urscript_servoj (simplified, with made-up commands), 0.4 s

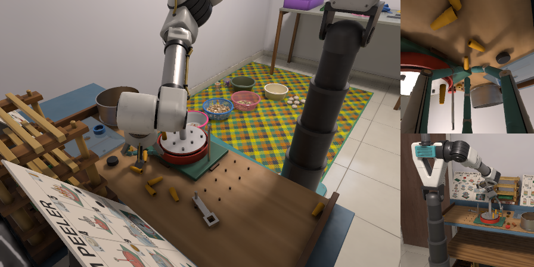R joints 52 26 -80 62 51 -101 114, 534 -354 60, -31 -49 -81, 33 -86 39, 22, tips 0 -18 200, 15 9 199, -15 9 200. Torso joints 540. Base. Camera 866 172 567, -60 -53 -60, -65 76 -2
servoj([0.9032, 0.4458, -1.4043, 1.0737, 0.8880, -1.7694, 1.9981])
rq_move(223)
set_thumb([0.000, -0.018, 0.200])
set_index([0.015, 0.009, 0.199])
set_middle([-0.015, 0.009, 0.200])
set_torso([0.540])
set_base([0.000, 0.000, 0.0000])

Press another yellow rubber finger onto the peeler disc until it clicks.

servoj([0.8744, 0.4102, -1.4154, 0.9715, 0.8705, -1.6964, 1.9778])
rq_move(225)
set_thumb([0.000, -0.016, 0.200])
set_index([0.014, 0.008, 0.199])
set_middle([-0.014, 0.008, 0.200])
set_base([0.000, 0.000, 0.0001])
